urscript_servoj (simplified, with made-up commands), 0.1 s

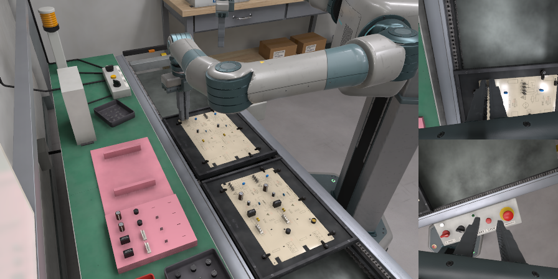R joints 93 52 -80 120 -82 99 -112, 516 -258 151, 0 0 -100, 2 -100 0, 36. L joints 86 23 -93 91 -94 85 12, 632 71 8, 0 0 -100, -84 -54 0, 6. Torso joints 616. Base. Camera 491 1034 662, 4 -79 -62, -100 -6 1
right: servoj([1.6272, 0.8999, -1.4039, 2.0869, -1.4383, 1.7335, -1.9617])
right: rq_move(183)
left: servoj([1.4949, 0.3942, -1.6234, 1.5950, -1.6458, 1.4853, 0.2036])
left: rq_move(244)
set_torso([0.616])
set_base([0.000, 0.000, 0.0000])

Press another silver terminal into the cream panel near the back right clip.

left: servoj([1.4882, 0.3943, -1.6269, 1.5941, -1.6530, 1.4791, 0.2033])
left: rq_move(254)
set_base([0.000, 0.000, -0.0003])
